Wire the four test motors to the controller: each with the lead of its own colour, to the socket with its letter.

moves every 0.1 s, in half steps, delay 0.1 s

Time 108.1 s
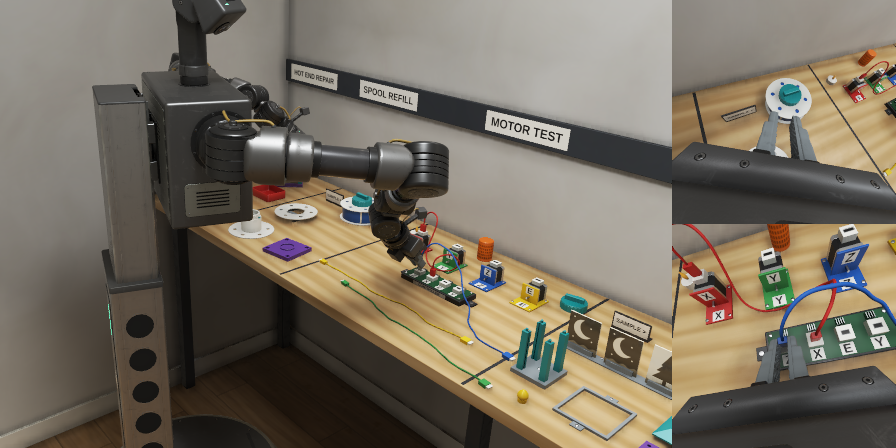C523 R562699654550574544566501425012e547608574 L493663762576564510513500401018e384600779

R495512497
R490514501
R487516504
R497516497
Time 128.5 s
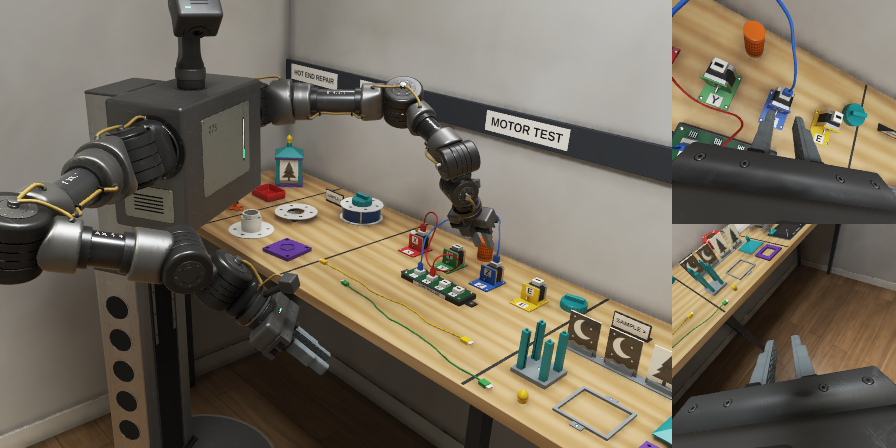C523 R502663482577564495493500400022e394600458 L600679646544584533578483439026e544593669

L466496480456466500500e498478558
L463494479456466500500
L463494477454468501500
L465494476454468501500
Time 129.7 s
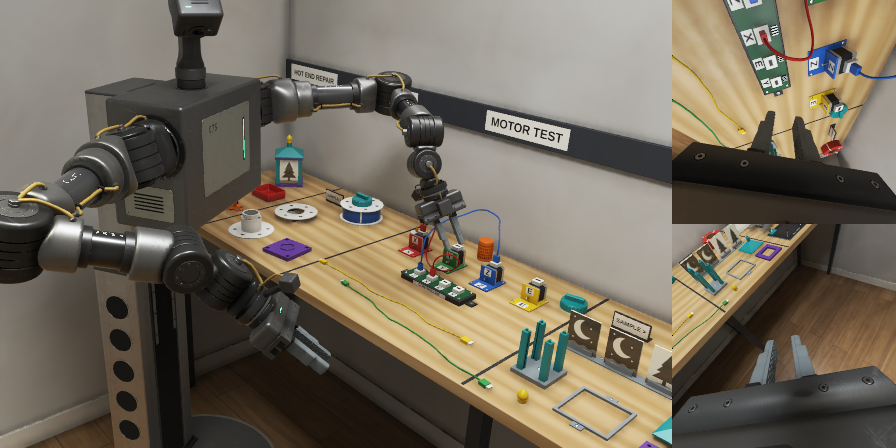C523 R502663483577564495493500400022e394600458 L578675631541588476589467533026e539597706

L465488478456468500500e482532546
L466488480456468500500e483536544
L468484479456468500500e482532535
L468490481460470501500e488532527
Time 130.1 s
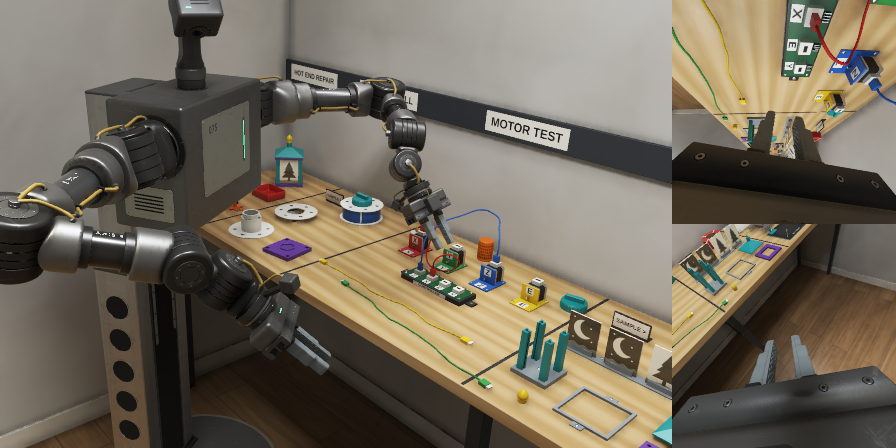C523 R502663482577564495493500400022e394600458 L572672626549577460577482561026e536603715

L475490483466476499500
L481492487475482500500
L490496495487490500500
L497498499496498499500
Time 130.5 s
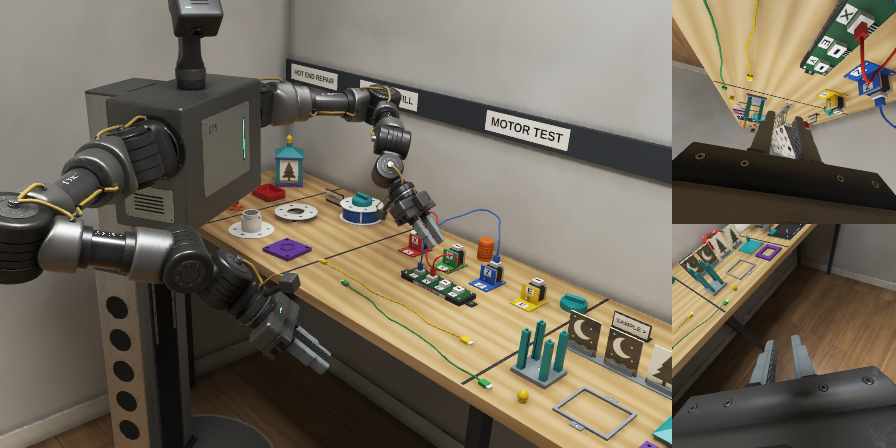C523 R502663482576564495493500400022e394600458 L566670623557567452565498576026e534609719

hold
hold
hold
B500500493
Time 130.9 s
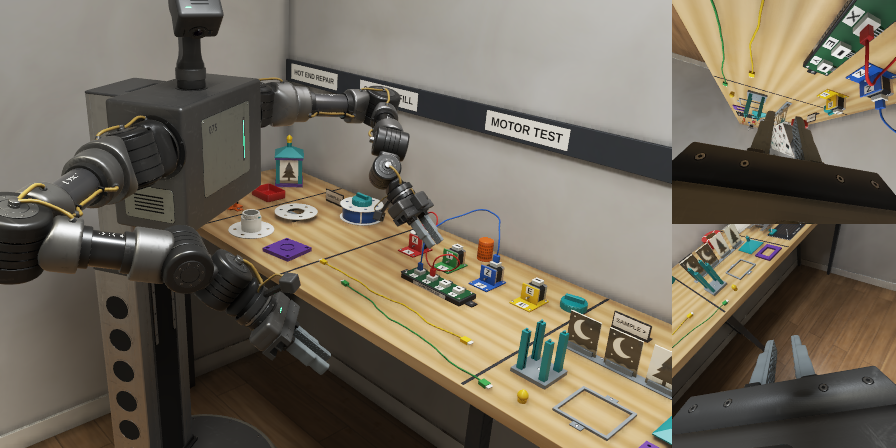C523 R502663482576564495493500400022e394600458 L566670623558566452564500577026e533609720

B500500478
R497500499 L499500496 B500500461
B500500450
R496500495 B500500450
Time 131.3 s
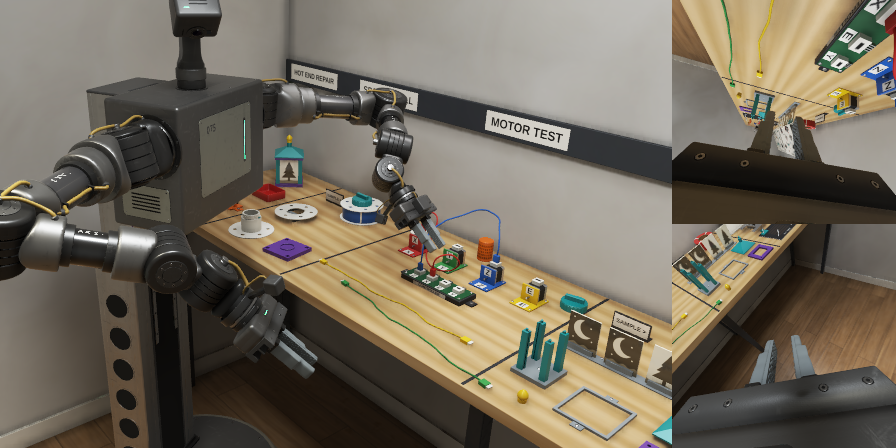C523 R494663478576564490487500401022e385600460 L566670614555566448569500573026e539609712

R497500499 B500500462
B500500482
R504498505 L502502506
R506498504 L503502508
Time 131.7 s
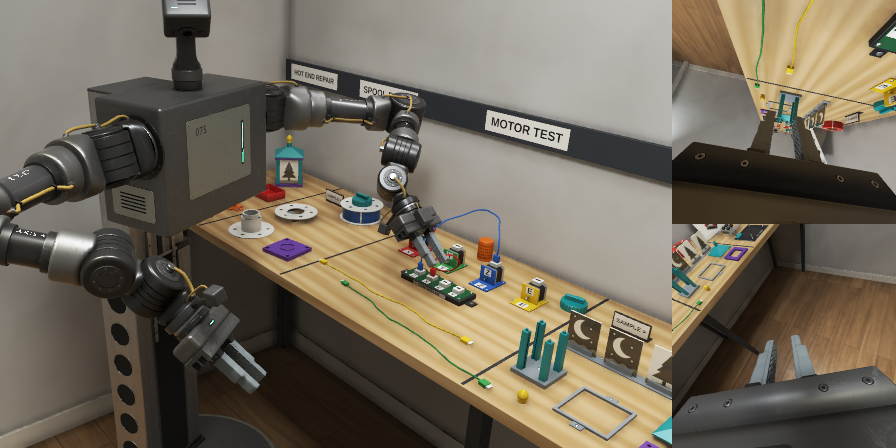C523 R476663468575564482476500403022e366600464 L564670595549566443577500564026e549609696

hold
hold
hold
R500500500
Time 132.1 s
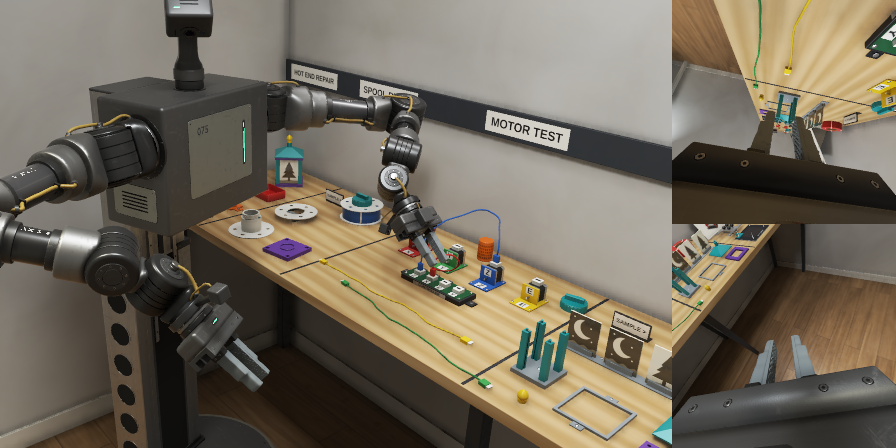C523 R477663469574564482476500403022e367600464 L564670597549566443576500565026e548609698

hold
hold
hold
hold
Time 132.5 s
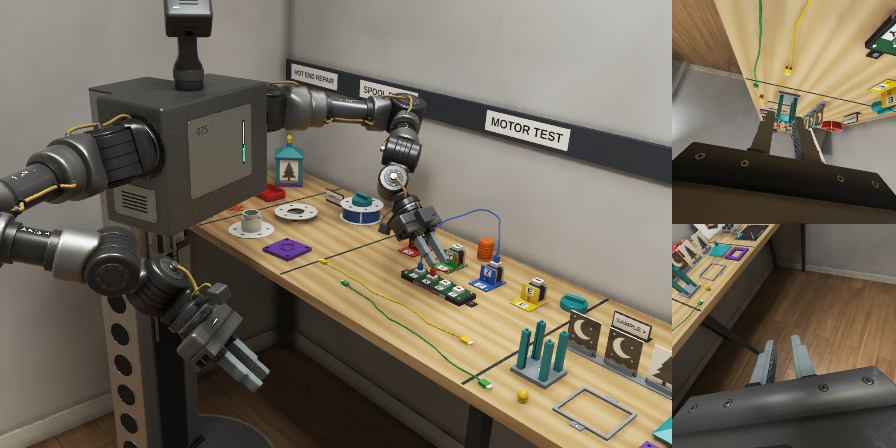C523 R478663469574564482476500403022e367600464 L564670597549566442576500565026e548609698

L509516489
L521536476
L532556462
L538566456
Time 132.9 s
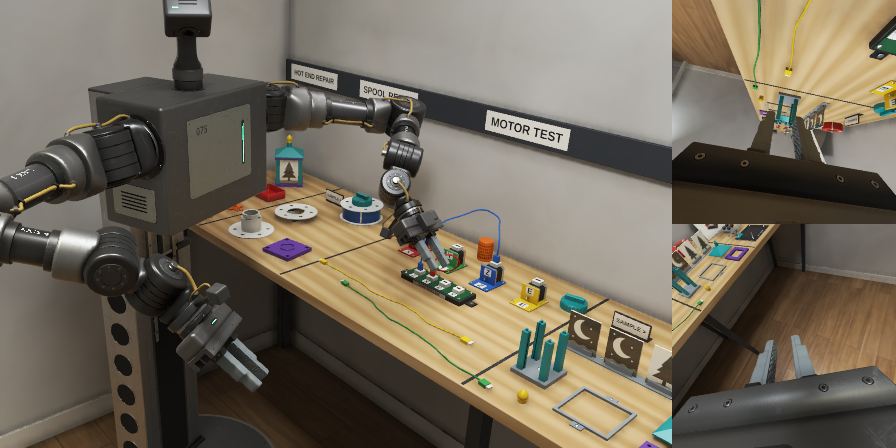C523 R477663469574564482476500403022e367600464 L566673595549566443576500564026e549612696

L540570451e504544454
L541568453499498498500
L535560459
L528552465
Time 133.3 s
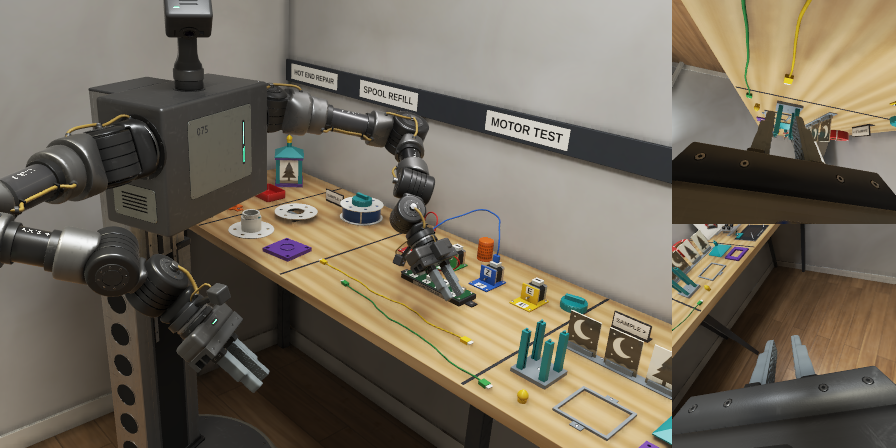C523 R477663469574564482476500403022e367600464 L574687585549566443576500565026e549621687

L520536477
L514522485
L508514491
L504506494
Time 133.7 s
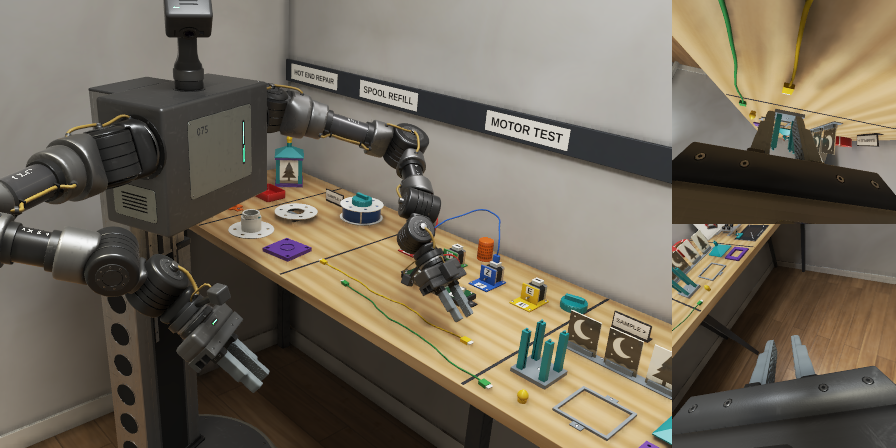C523 R478663469574564482476500403022e367600464 L579696580549566443576499565026e549627681

hold
hold
L500500500
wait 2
L502514499
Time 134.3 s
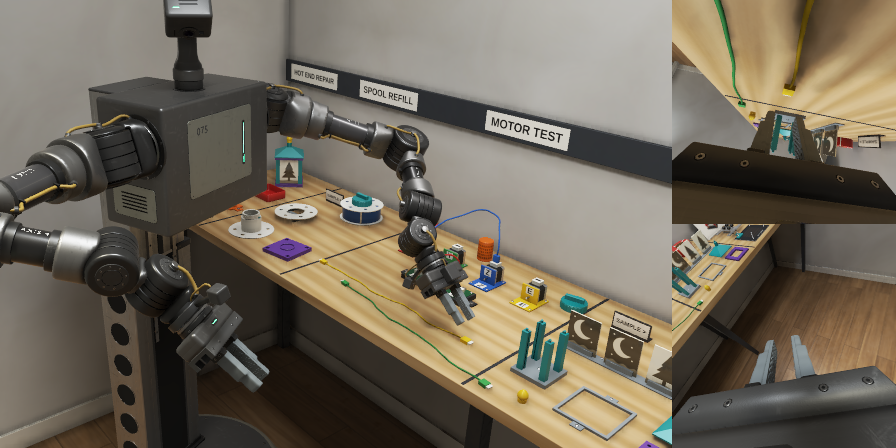C523 R477663469574564482476500403022e367600464 L580696579550565443576499565026e549628680

L503528497500498500500
L503540497e496518487
L503542495
L501536497
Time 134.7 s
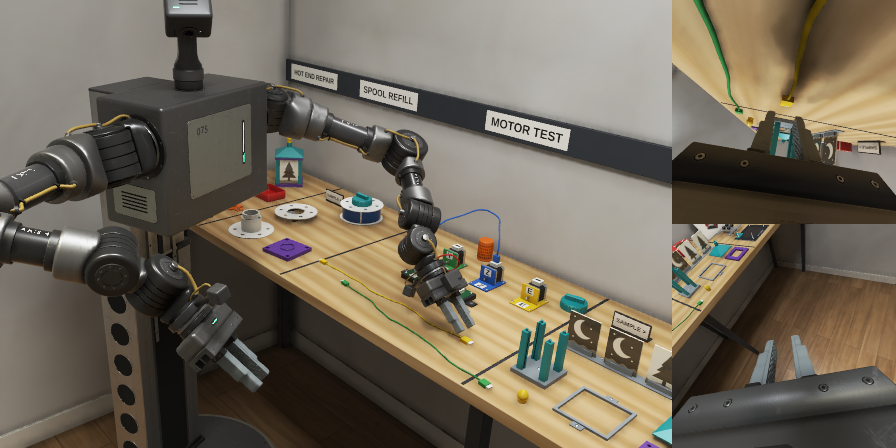C523 R477663469574564482476500403022e367600464 L580702578550565443575499566026e548630678

L500526500
L500516500
L500512500
hold
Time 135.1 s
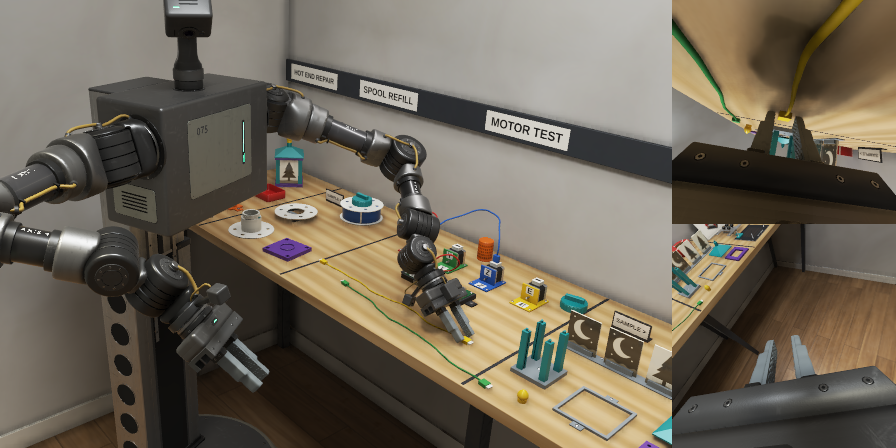C523 R477663469574564482476500403022e367600464 L580707578550565443575499566026e547634676

hold
L501504502501500502500
L501504502501500502474
hold
hold
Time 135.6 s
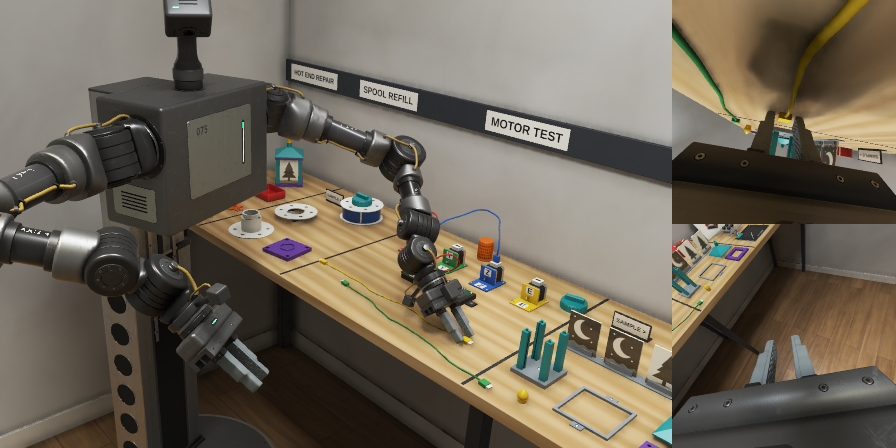C523 R477663469574564482476500403022e367600464 L580708578550565443575500566026e547634676

hold
L501504502
hold
L501496502
L501478502
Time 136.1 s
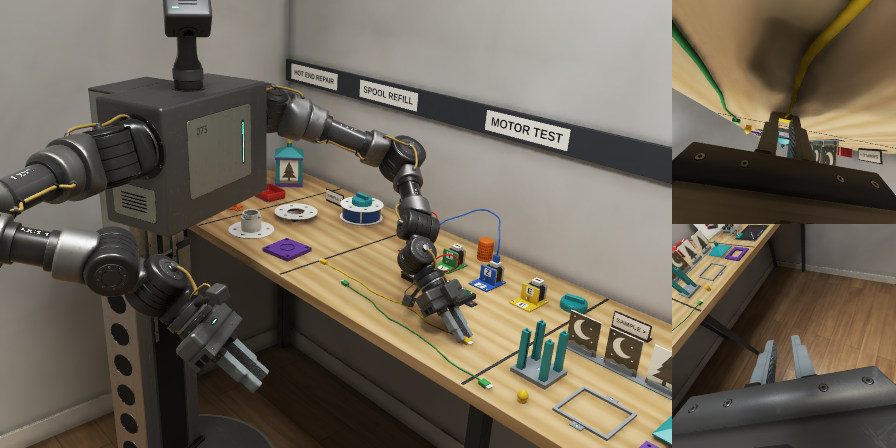C523 R477663469574564482476500403022e367600464 L580708578550565443575500566016e547634676

L500460500
L500454500e509472508
L500464500e508476504
L500482500e504486501
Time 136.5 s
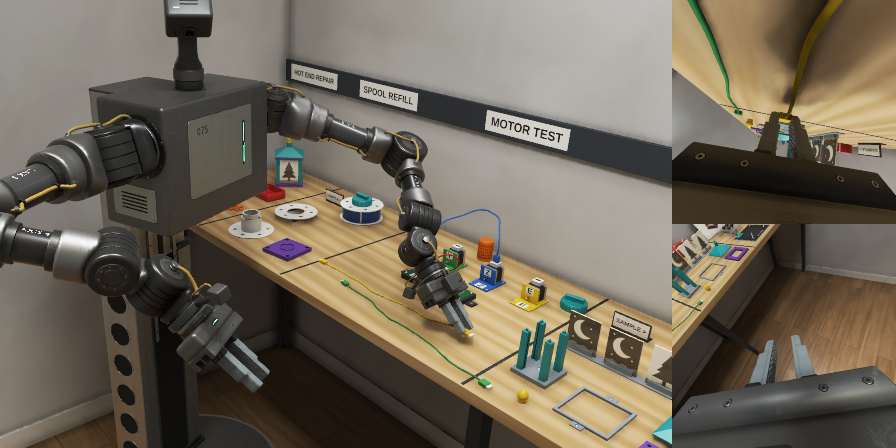C523 R477663469574564482476500403022e367600464 L580701578550566443575500566016e548631678

hold
hold
hold
L502486499489492499500
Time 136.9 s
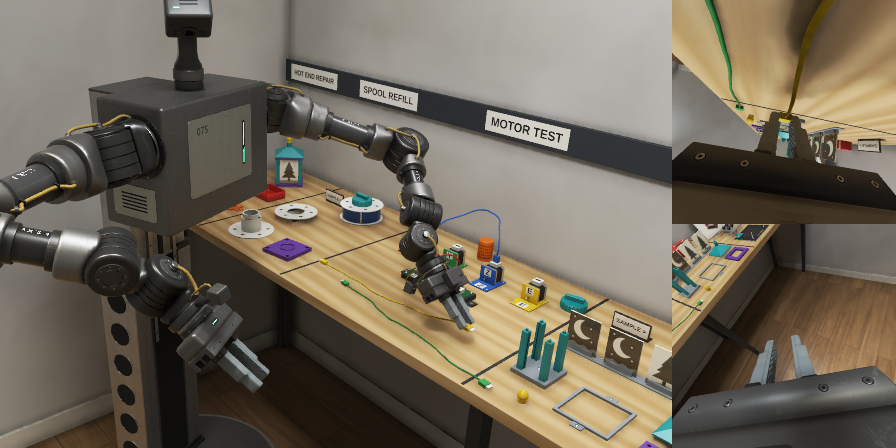C523 R478663469574564482476500403022e367600464 L580699578550566443575500566016e549629678

L506470498479484501500
L512456498467478503500
L516446497459472503500
L519446500454468503500
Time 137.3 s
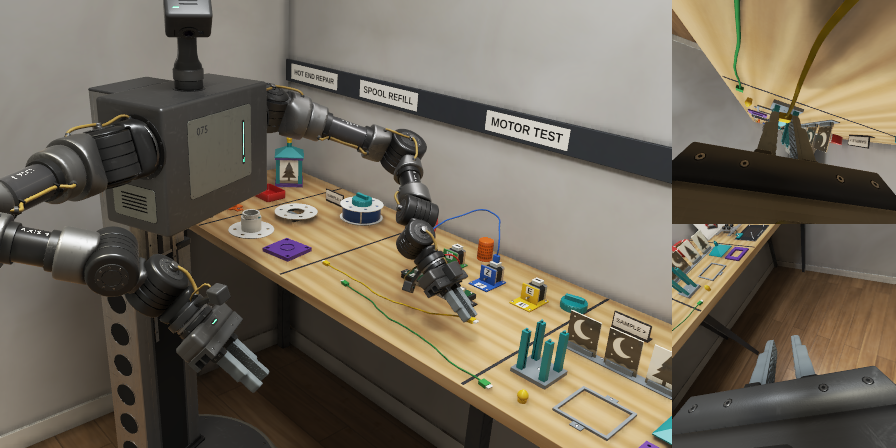C523 R477663469574564482476500403022e367600464 L582693578556557440567512573016e548631681

L522446501453468503500e487528517
L527450504453466503500e486530509
L529454505452466501500e486534496
L530458507452466501500
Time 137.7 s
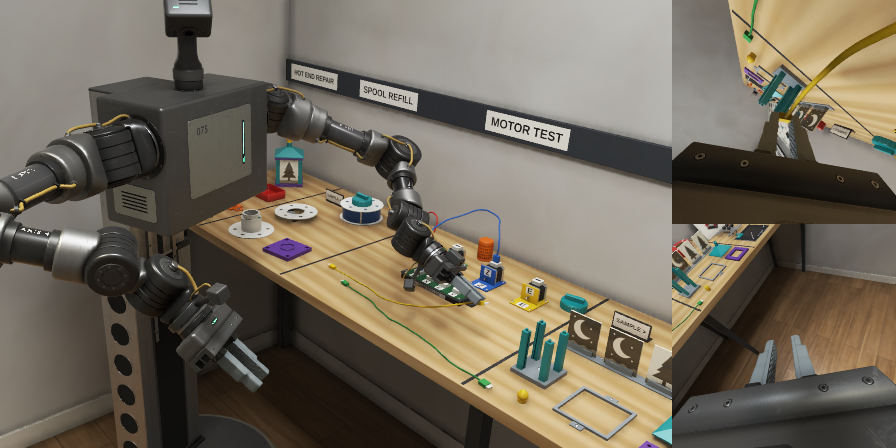C523 R477663469574564482476500403022e367600464 L587682578569538439548539578016e545636685

L533462510452466501500
L533462510453466503500
L534464512453466503500
L534464514453466503500
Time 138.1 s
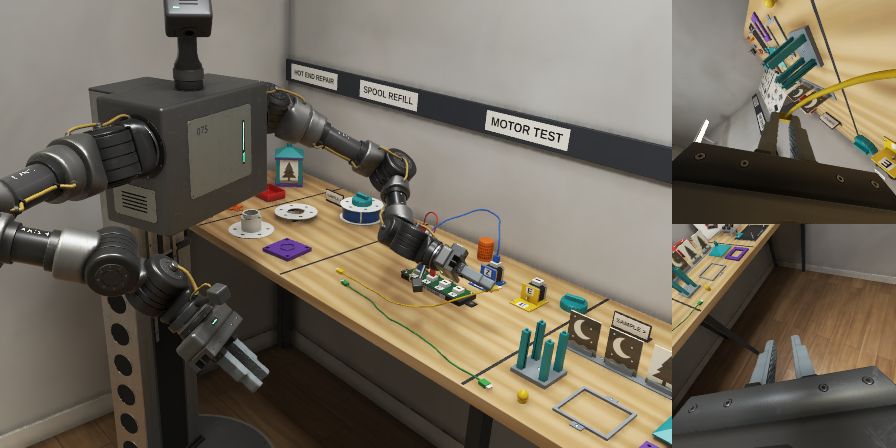C523 R477663469574564482476500403022e367600464 L593674580582520447529565570016e542645682

L535468516454466501500e484534453
L535468518452466501500e487530448
L536470520453466503500
L535472522453466503500
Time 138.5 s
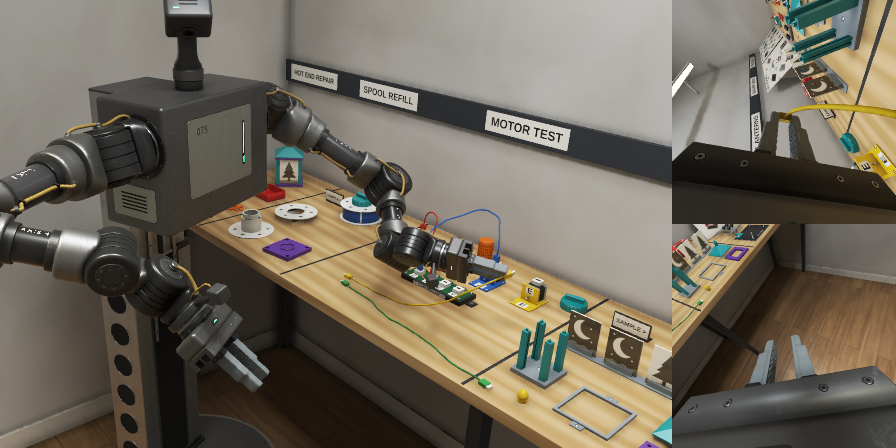C523 R477663469574564482476500403022e367600464 L600667583593506463514586549016e539652673

L535474522454466503500
L534476525454466503500
L534478525454466503500e470528436
L532482527453466503500e461534433
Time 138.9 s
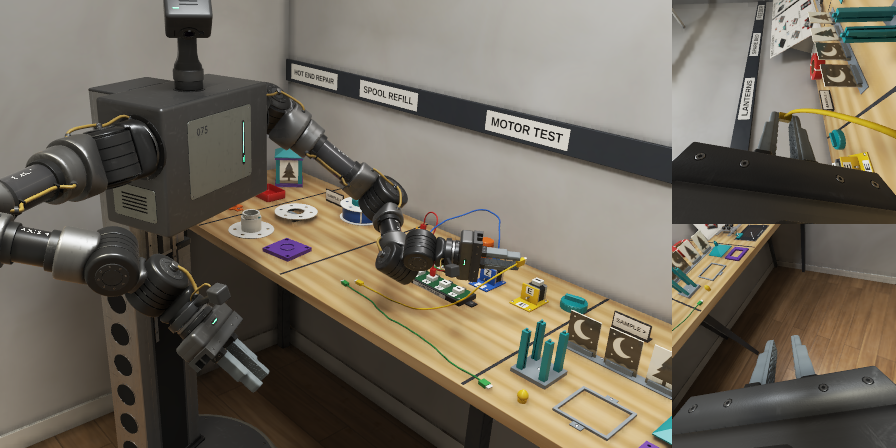C523 R477663469574564482476500403022e367600464 L608662588599500485503598520016e535657662

L533486529453466503500e459532429
L534490533453466503500e461524429
L532492534454466503500e463514426
L530496534453466503500e466504423
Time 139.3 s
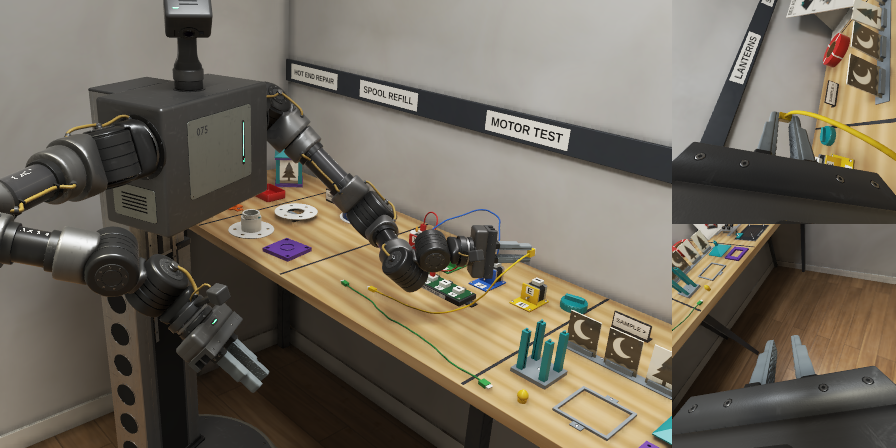C523 R477663469574564482476500403022e367600464 L614660595600501509500599487016e528663648

L528500535453466503500e470494422
L525504536455468504500e473486425
L525508536455468504500e477476425
L523512537453468503500e484466427
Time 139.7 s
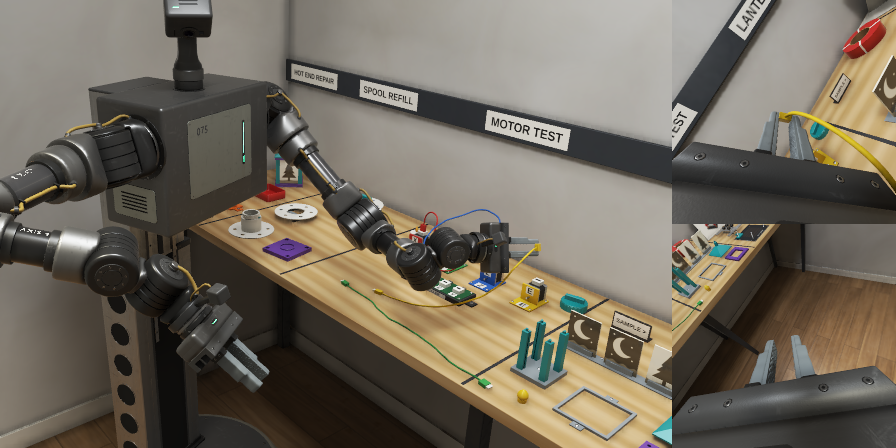C523 R477663469574564482476500403022e367600464 L620660603595510530505590456016e521663633

L521518537453466503500e497456435
L516522535453466503500e508448449
L515524533453468503500
L513526534453468503500
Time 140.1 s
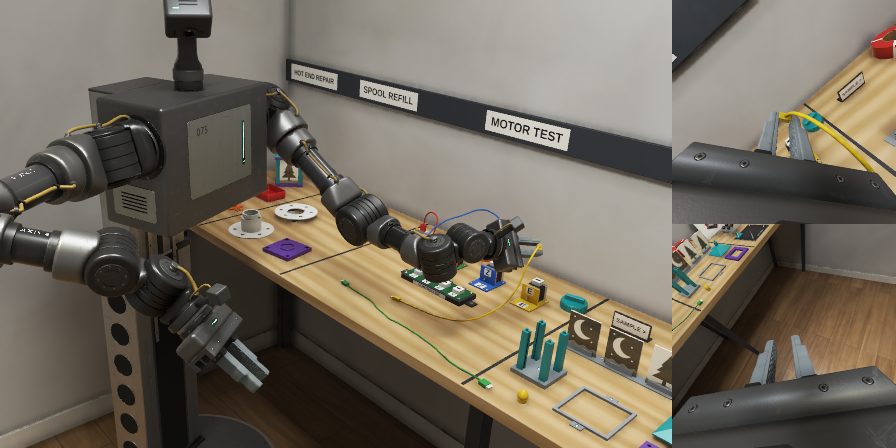C523 R477663469574564482476500403022e367600464 L624664610585525546517570431016e520655620

L511530534453466505500
L508532531453468505500
L506536530453468505500
L505538528453468503500
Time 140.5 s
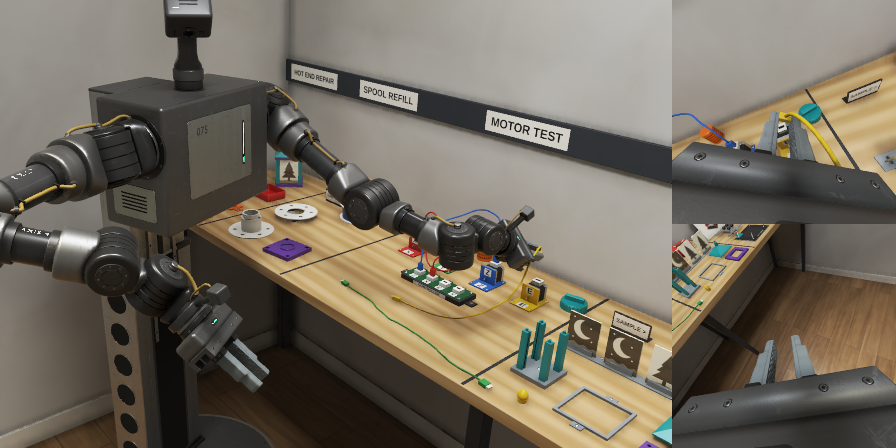C523 R477663469574564482476500403022e367600464 L626671617573543553533545417016e525642614

L504536526454468503500
L504530520463474504500
L503522516474482504500
L502518512480486503500e522460508
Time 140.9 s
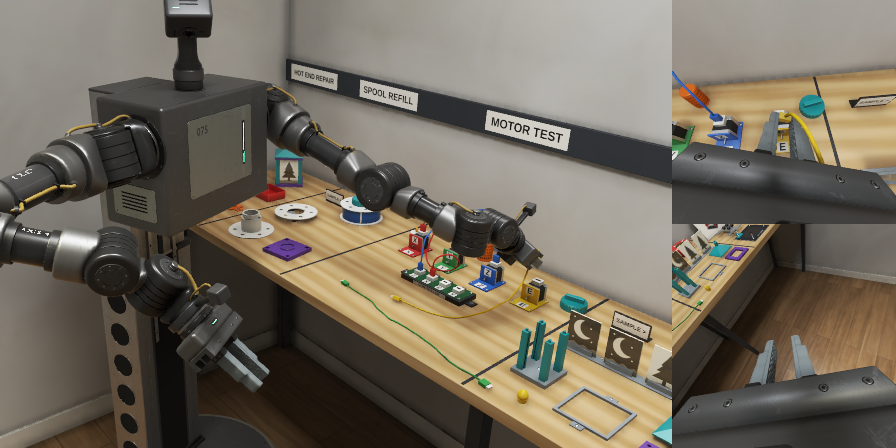C523 R477663469574564482476500403022e367600464 L627678622561560552550522416016e531631614

L502518512481488500500e527454510
L502514506481488500500e527446516
L505514503484492501500e523460520
L506512504488494502500
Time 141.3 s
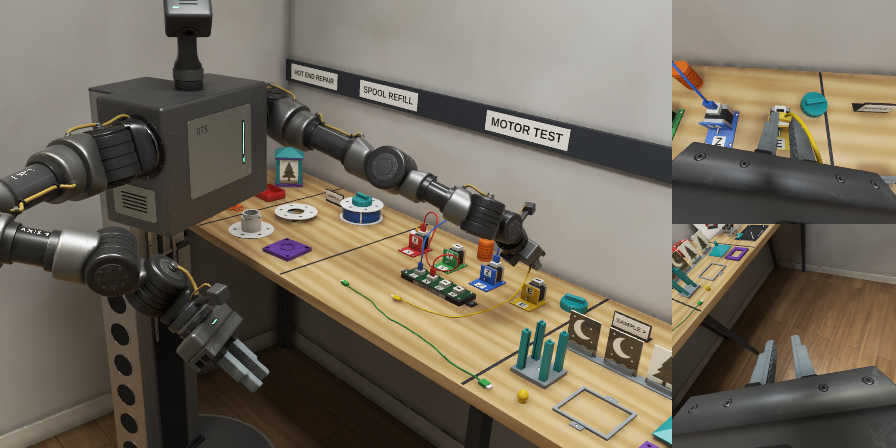C523 R477663469574564482476500403022e367600464 L627681623557566549557511418016e535622617

Re502500499 L501514508492492503500e515488520
Re502498499 L501516508492492503500e515492520
Re502498499 L502514506492492503500e512496517
Re502498499 L504512507492492503500e507502515
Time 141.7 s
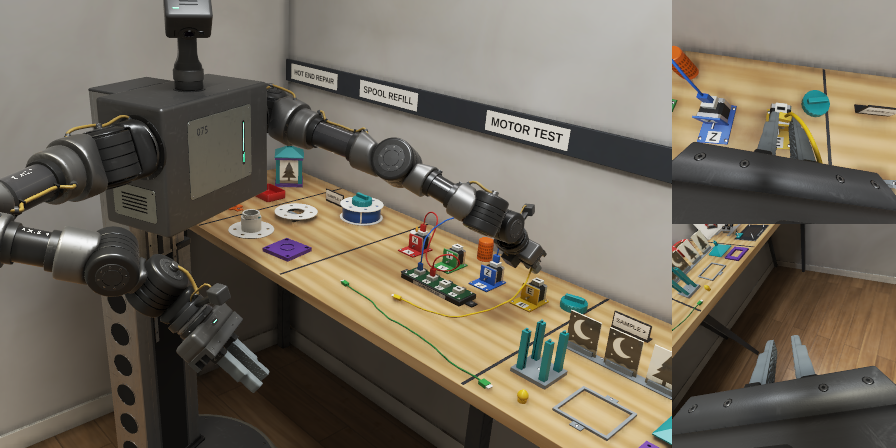C523 R477663469574564482476500403022e367600464 L628684625554570546560506420016e538619620

Re502498499 L504512507492492503500e509500514
Re502498499 L504512507492492503500e509500516
Re502498499 L506514504492492503500e509500516
L508514504492492503500
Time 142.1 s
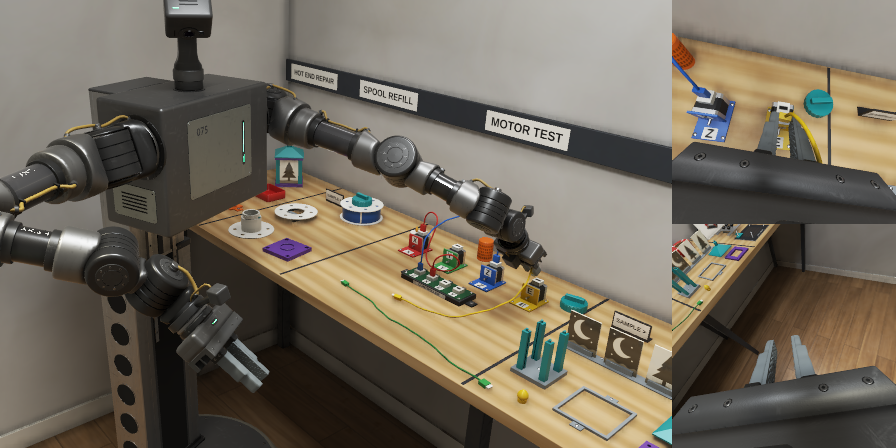C523 R477663469574564482476500403022e367600464 L628687626552573543563501422016e540619622

L506512504
L503510501499494503500
Re504478499 L504500499e503478509
Le501470510
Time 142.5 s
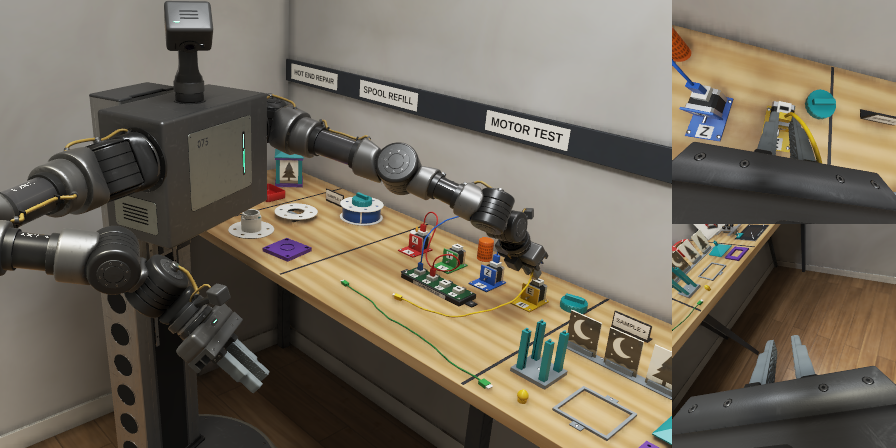C523 R477663469575564482476500403022e366605464 L629689627550575543566499425016e540623623

Le499464511
Le500468513
Le499468511
Le499468511
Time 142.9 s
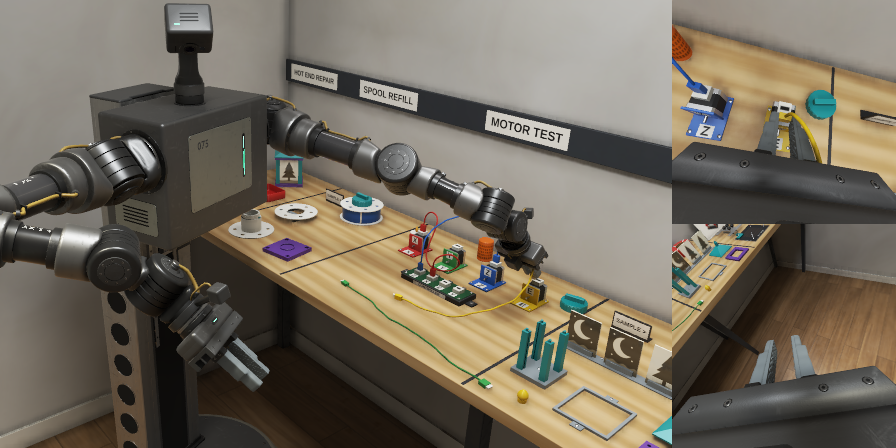C523 R477663469574564482476500403022e367601464 L629689627550575543566499425016e541624623

Le499468511
L503500501e499468511
Le499468511
hold
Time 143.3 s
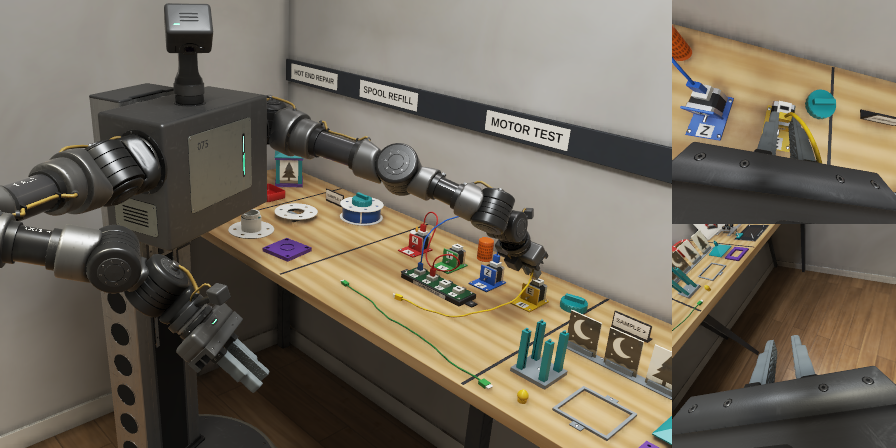C523 R477663469574564482476500403022e367601464 L629689627550575543566499425016e541624623

Re500500500 Le509490516
L509494495499502498500
L511494503
L509514520501498502500e499512503
